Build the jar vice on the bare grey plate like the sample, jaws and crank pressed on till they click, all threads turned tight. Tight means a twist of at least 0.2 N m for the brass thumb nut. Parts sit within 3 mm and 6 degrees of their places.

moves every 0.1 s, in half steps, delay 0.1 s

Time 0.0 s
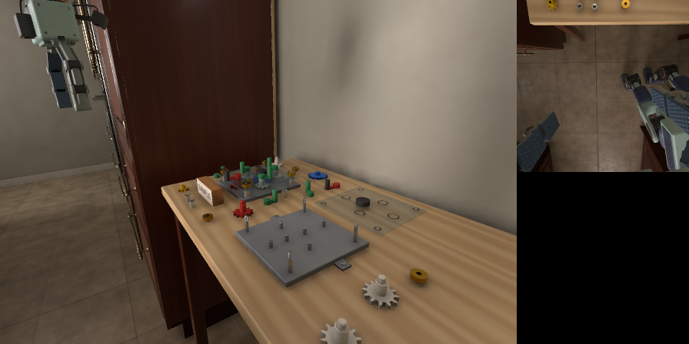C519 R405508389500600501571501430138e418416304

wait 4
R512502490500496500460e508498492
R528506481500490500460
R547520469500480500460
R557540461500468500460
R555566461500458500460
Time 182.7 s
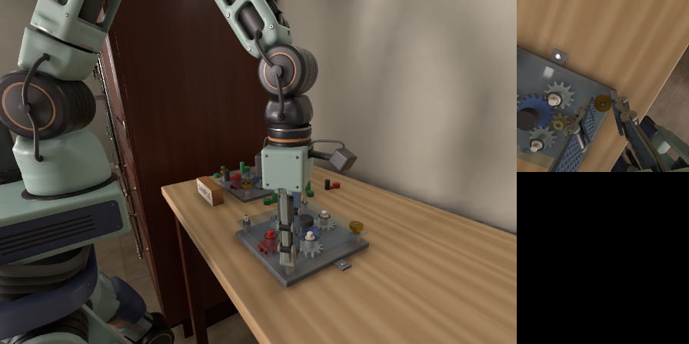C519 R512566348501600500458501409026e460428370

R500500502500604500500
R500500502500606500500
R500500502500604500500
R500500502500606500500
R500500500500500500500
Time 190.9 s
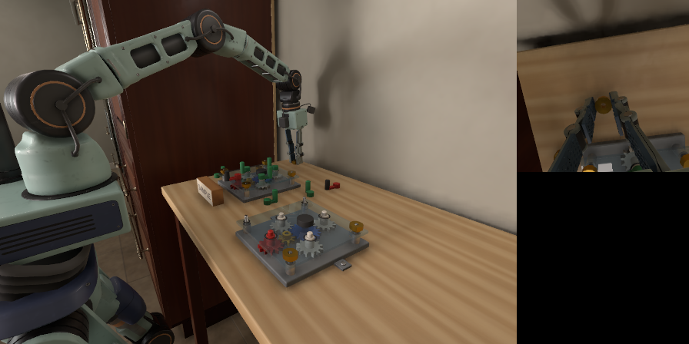C519 R532565494510599508560500420026e467470430

R494452410498504502500
R495472386500506502500e479412445
R493486378
R491496376498504502500
R491500376498506502500
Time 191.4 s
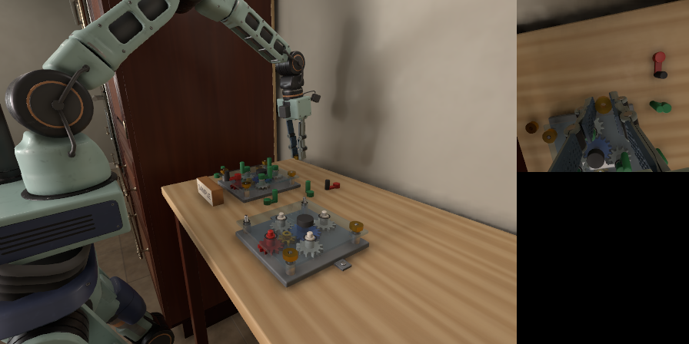C519 R531556467510599508558500418026e462448417

R491500376498506502500
R491500374498506502500
R493500374
R493500374498504500500
R493500376498506500500
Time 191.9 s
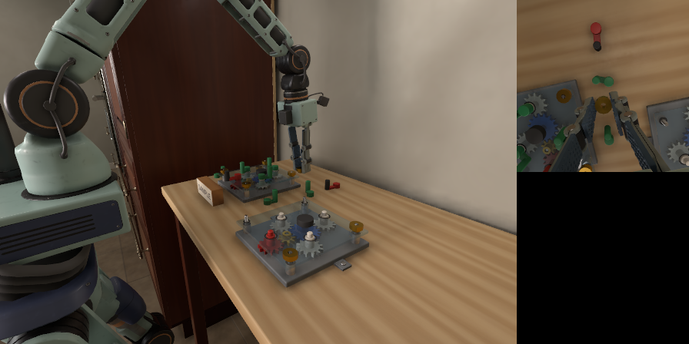C519 R529556432510599507554500416026e459435400

R493500382
R492502398498502502500
R494504420498502502500
R497512452
R499518478
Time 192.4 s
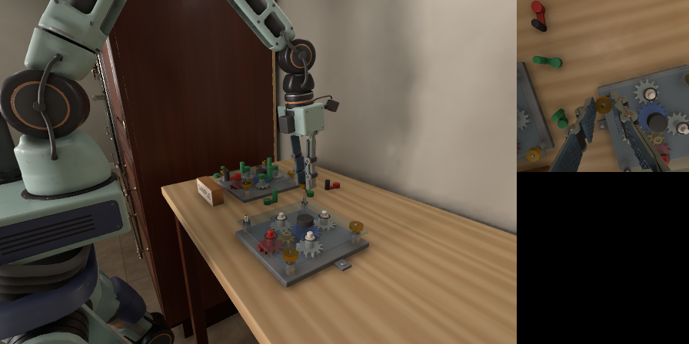C519 R528557405510599506551500414026e457429386

R500514494
hold
hold
hold
R500500502
R498504504
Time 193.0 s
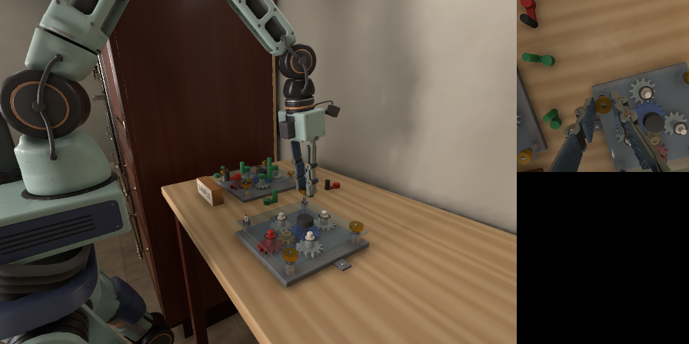C519 R528559404510599505551499414026e459429386

R498508504
R498510502
R500510500
R500510500
R500510500
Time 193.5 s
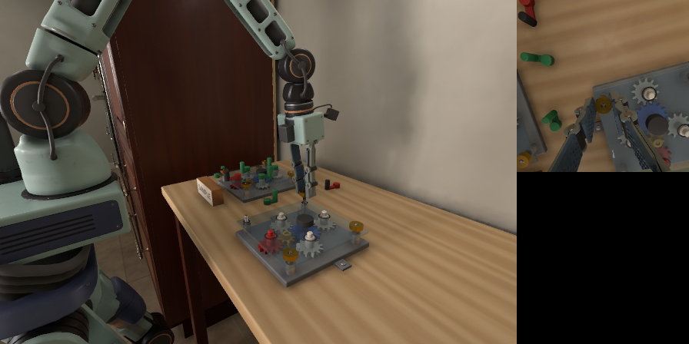C519 R527562404510599505551499414026e460430386

R498510500
R500510500502500500500
R500510500
hold
R500502500
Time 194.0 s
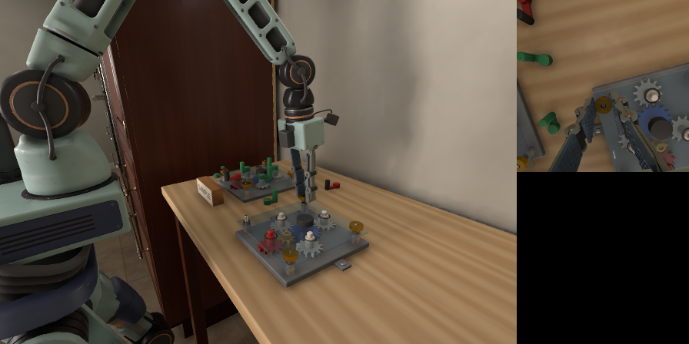C519 R527564404510599506551500414026e461431386

hold
hold
R500502500500500500510
hold
hold
hold
